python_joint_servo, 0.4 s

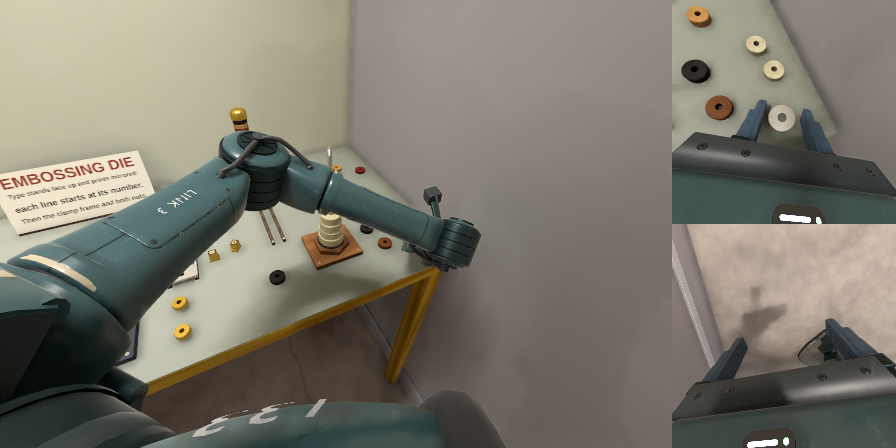R joints 2 20 -130 18 14 3 -121, -32 -372 320, -19 -5 -98, -81 58 13, 110. L joints 86 7 -109 85 -139 78 106, 573 4 840, 69 16 -70, 22 -98 0, 49. Torso joints 341. Base. Head 21 42. Camera 107 30 1275, 69 27 -67, 36 -93 0
right.servo_j([0.033, 0.345, -2.265, 0.323, 0.238, 0.050, -2.115])
right.gripper.move(0.110)
left.servo_j([1.498, 0.116, -1.896, 1.488, -2.429, 1.365, 1.841])
left.gripper.move(0.049)
torso.move(0.341)
base.move(0.000, 0.000, 0.000)
head.move(0.373, 0.733)

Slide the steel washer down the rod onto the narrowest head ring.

right.servo_j([0.034, 0.345, -2.269, 0.323, 0.239, 0.051, -2.113])
left.servo_j([1.483, 0.111, -1.903, 1.474, -2.442, 1.355, 1.846])
head.move(0.372, 0.731)
